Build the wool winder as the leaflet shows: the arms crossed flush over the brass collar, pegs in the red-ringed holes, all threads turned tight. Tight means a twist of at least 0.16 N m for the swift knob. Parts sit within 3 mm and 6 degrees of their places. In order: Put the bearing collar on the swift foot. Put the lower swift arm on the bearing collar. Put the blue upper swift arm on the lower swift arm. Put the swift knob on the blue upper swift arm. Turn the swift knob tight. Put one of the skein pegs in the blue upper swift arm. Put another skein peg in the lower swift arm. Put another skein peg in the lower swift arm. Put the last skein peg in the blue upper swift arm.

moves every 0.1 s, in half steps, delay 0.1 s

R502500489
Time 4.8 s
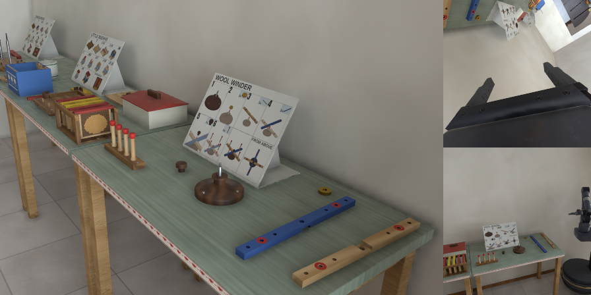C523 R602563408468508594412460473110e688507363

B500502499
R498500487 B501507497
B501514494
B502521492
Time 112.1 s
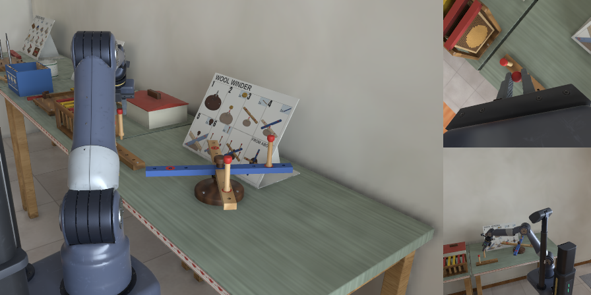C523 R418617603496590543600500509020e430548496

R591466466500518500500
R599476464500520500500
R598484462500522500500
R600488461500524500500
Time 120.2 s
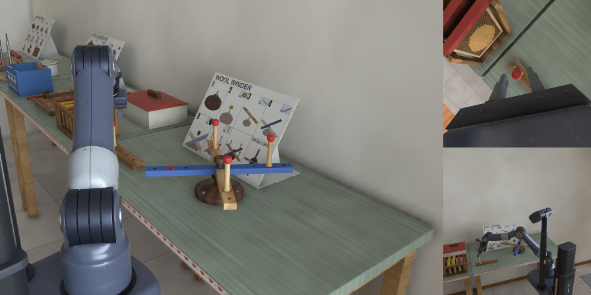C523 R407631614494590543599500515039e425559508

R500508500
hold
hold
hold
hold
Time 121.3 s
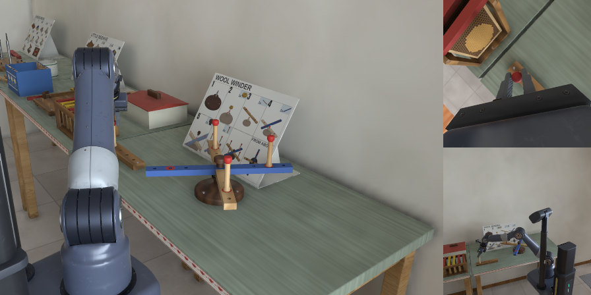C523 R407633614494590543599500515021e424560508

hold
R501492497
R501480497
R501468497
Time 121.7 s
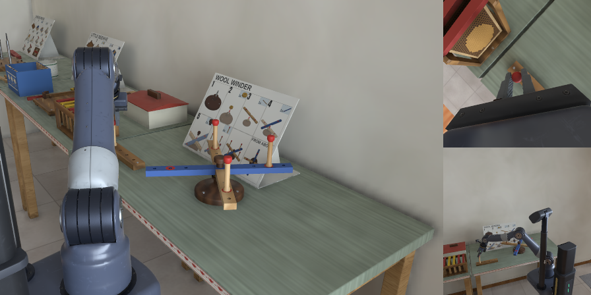C523 R407632614494590543599500515020e425560508

R499458498
R503446494
R509436488
R524430470500504500500
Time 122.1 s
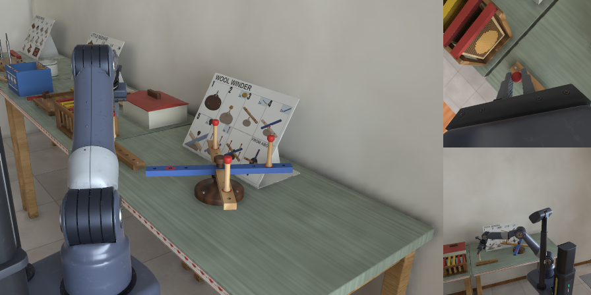C523 R407623613494590543599500515020e425558507

R540440445500508500500
R552450426500512500500
R559462418500514500500
R563474416500516500500
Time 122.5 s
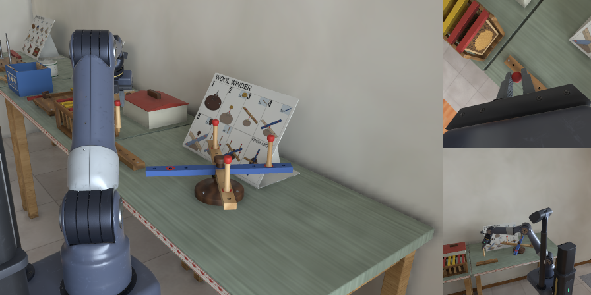C523 R418610599497590544600500506020e430545491

R566482414498516501500
R564486415498518501500
R563490416499518498500
R565494412499520498500
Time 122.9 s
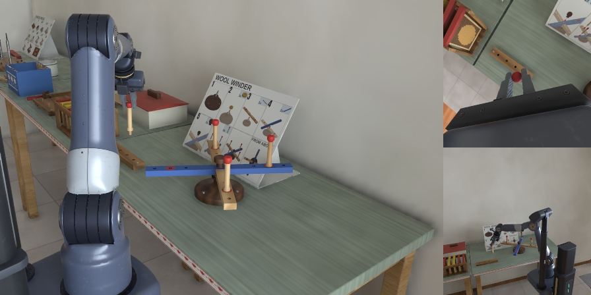C523 R430607583502590544600501495020e434538477

R565496412499520498500
R566496414500518500500
R564498415498518501500
R566500414498518501500
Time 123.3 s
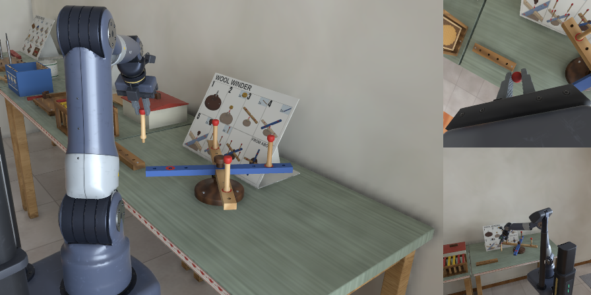C523 R446607562508590543598501480020e437532456

R565502412499516498500
R564504415499514498500
R564506415497514499500
R556508424498510501500
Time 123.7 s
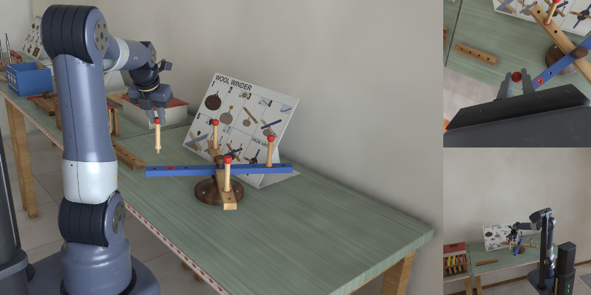C523 R460608543513590542595500469020e436531440

R544510440500506500500
R530510460
R519508477499502498500
R509506488
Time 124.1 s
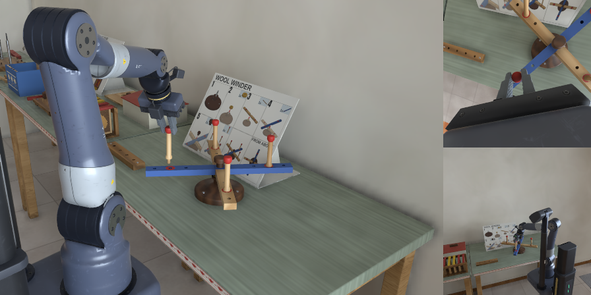C523 R467610534515590541594500466020e433532434

hold
R502500499
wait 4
R500500500
hold
R500500500
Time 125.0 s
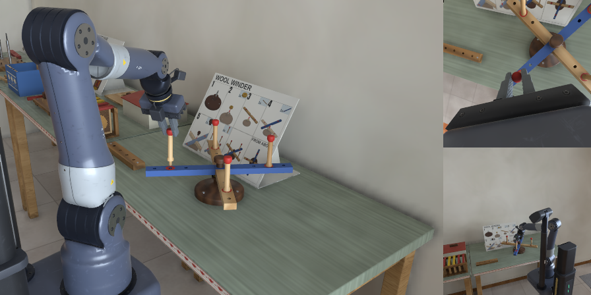C523 R467611533515590541594500465020e433532434

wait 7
R502508499
R502516499
R500520500
R499520498
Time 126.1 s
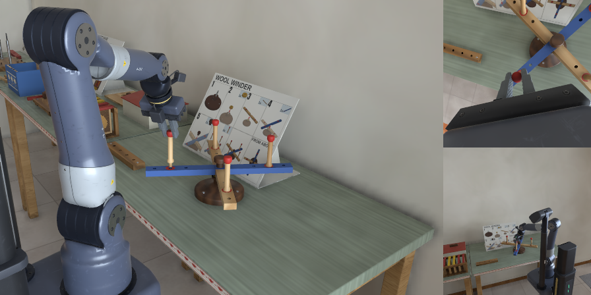C523 R467613533515590541594500466020e433532434

R502518499
R502516499
hold
R499502498
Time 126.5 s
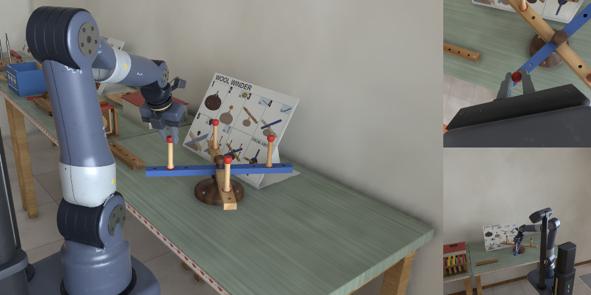C523 R467617533515590541594500466020e434532436

hold
hold
R502500499500500500518
hold
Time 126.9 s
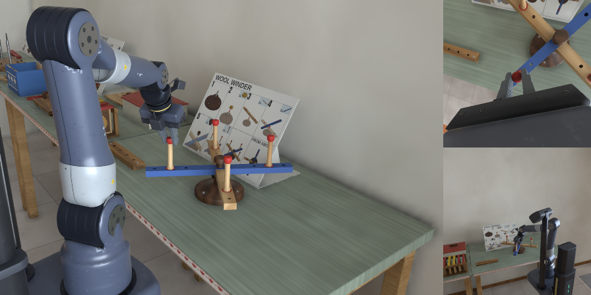C523 R467617533515590541594500466020e434532436

hold
hold
hold
hold
R500490500
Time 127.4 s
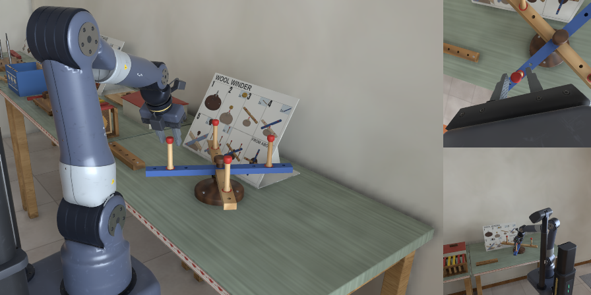C523 R467617533515590541594500466038e434532436

R501478497
R498460492
R496446484500500500532
R493434476
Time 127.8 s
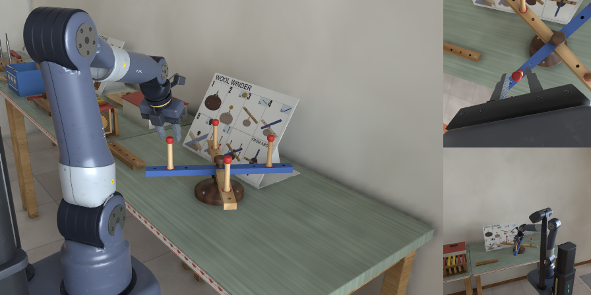C523 R467613532515590541594500465038e433532433

R490430471
R489434469
R491446473
R494460481
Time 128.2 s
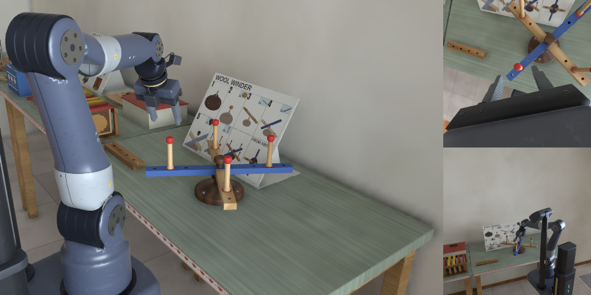C523 R464597526515590541594500465070e429534422

R496474489
R499490494
hold
hold
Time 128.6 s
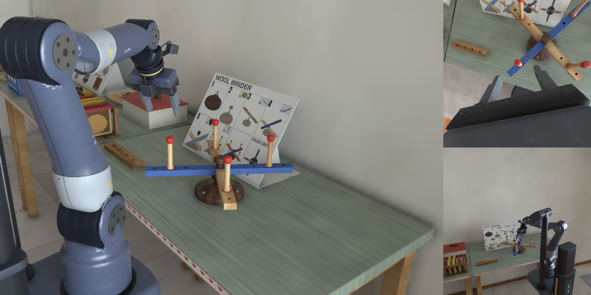C523 R464592524515590541594500465070e429534420

hold
hold
hold
hold
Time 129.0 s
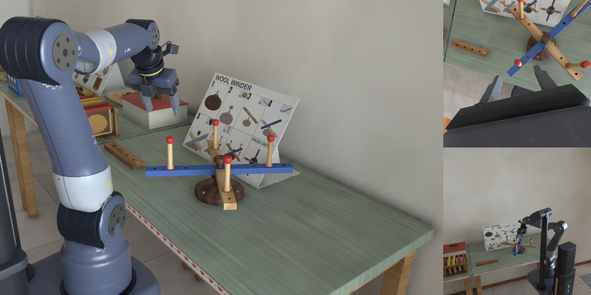C523 R464592524515590541594500465070e429534420

hold
hold
hold
hold
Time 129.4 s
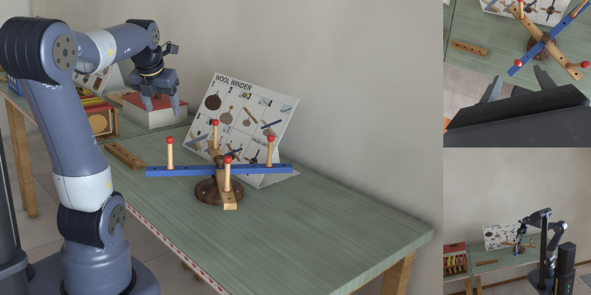C523 R464592524515590541594500465070e429534420

done
